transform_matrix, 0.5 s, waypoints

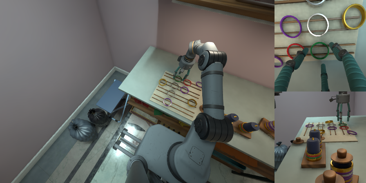R 671 152 55, 0 -1 -100, -63 78 -1, 76. Base. Camera -2 201 789, 43 24 -87, 49 -87 0
matrix: -0.779 -0.627 -0.005 0.671 -0.627 0.779 -0.015 0.152 0.013 -0.009 -1.000 0.055; gripper: 0.076
base: 0.000 0.000 0.000

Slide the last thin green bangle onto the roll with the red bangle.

matrix: -0.812 -0.583 0.000 0.672 -0.583 0.812 0.001 0.150 -0.001 0.001 -1.000 0.030
